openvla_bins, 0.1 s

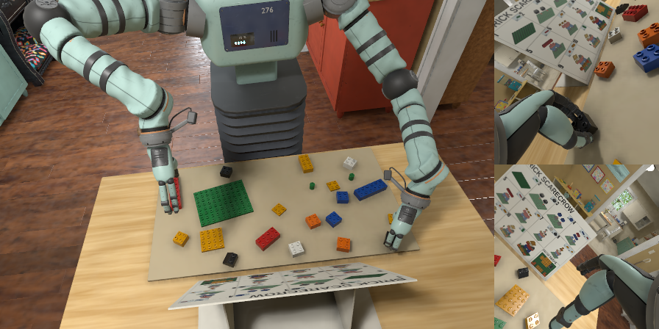R -162 59 717, 8 66 75, 9 74 -66, 81, tips 13 -10 103, 18 89 104, 3 90 105. L 379 194 838, 7 66 74, 48 -68 56, 29, tips 13 -17 105, 18 -59 106, 3 -58 106. Base. Camera 1594, -8 -66 -75

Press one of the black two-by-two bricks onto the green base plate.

128 128 128 128 128 128 255 128 128 128 128 128 128 128 128 128 118 122 126 128 130 130 35 128 120 125 128 133 126 128 131 127 128 128 128
